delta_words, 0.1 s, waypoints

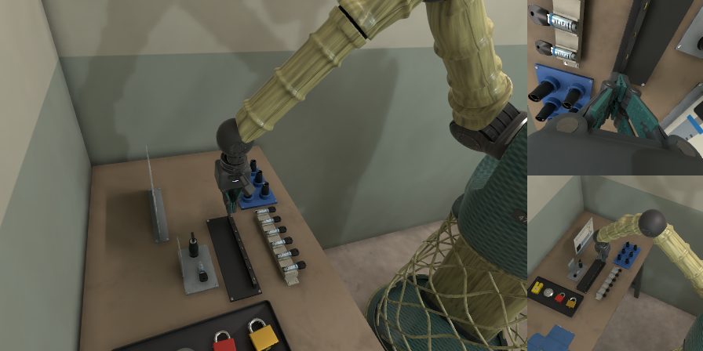R -40 611 653, -4 99 13, -94 0 -34, 0. Base. Camera 676, 5 61 79, 100 -9 0

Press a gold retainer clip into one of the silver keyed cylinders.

R right 32 up 10 away 9 tipaway 0 B499500500
